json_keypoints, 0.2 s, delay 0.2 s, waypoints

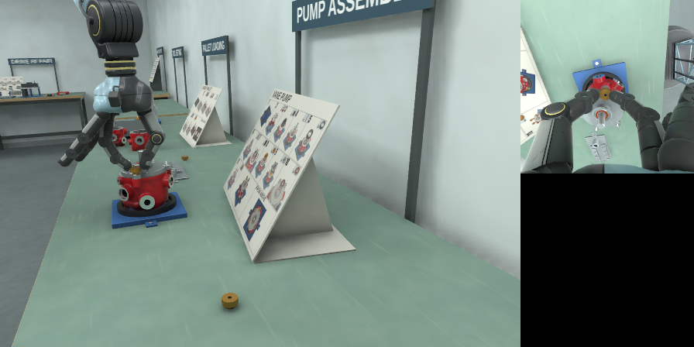R 525 -222 139, 0 0 -100, -94 34 0, 15, tips 0 -26 177, 30 126 156, 0 13 178, -30 120 161. Base. Camera 438 -1063 338, 40 87 -28, 91 -42 -2
{"arm": {"points": [524.4, -221.4, 258.7, 541.2, -227.7, 138.8, 508.2, -215.9, 138.7], "thumb": [0.0, -25.7, 176.8], "index": [30.3, 125.7, 156.0], "middle": [0.0, 12.7, 177.7], "ring": [-30.3, 119.8, 161.2]}, "base": [0.0, 0.0, 0.000]}

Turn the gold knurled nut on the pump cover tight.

{"arm": {"points": [526.8, -220.0, 267.0, 537.0, -224.0, 147.1, 518.2, -217.2, 146.9], "thumb": [0.0, -5.2, 173.3], "index": [30.3, 127.9, 153.6], "middle": [0.0, 16.3, 179.1], "ring": [-30.3, 124.2, 156.9]}, "base": [-0.5, -0.1, 0.001]}
